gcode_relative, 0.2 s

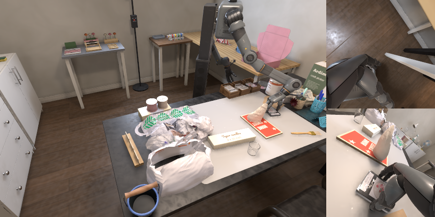R 458 -432 770, -1 -1 -100, -90 -44 2, 75, tips 17 0 124, 28 92 125, 6 92 125, -13 40 64. L 212 236 655, 63 -66 -41, 11 -45 89, 96, tips 17 13 122, 29 -106 123, 6 -107 125, -18 -107 121. Base. Camera 46 -1686 1570, -26 76 -59, 95 31 -1

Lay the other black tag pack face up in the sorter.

T1 G91 G1 X-0.1 Y1.0 Z5.7 A0.0 B0.0 C0.0 S60.4
T1 M100 (thumb) 0.1 1.9 -0.7
T1 M100 (index) -0.1 -1.8 -0.9
T1 M100 (middle) 0.0 -1.4 -0.2
T1 M100 (ring) 0.0 0.0 -1.3
